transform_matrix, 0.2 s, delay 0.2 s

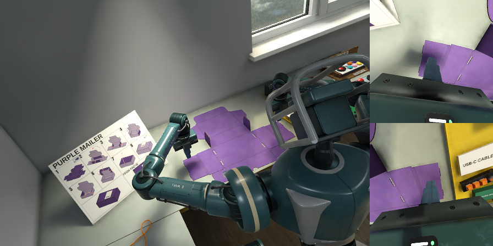R 534 -163 862, 1 0 -100, 14 -99 0, 0. L 474 314 861, 1 -1 -100, 14 -99 1, 0. Base. Camera -367 358 1698, 79 -6 -61, -22 -96 -19
right matrix: 0.990 0.140 0.010 0.534 0.140 -0.990 0.002 -0.163 0.010 -0.001 -1.000 0.862; gripper: 0.000
left matrix: 0.990 0.141 0.012 0.474 0.141 -0.990 -0.008 0.314 0.010 0.010 -1.000 0.861; gripper: 0.000
base: 0.000 0.000 0.000

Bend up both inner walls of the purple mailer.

right matrix: 0.990 0.140 0.002 0.508 0.140 -0.990 0.000 -0.207 0.002 0.001 -1.000 0.829
left matrix: 0.990 0.141 0.007 0.438 0.141 -0.990 -0.007 0.350 0.006 0.008 -1.000 0.829
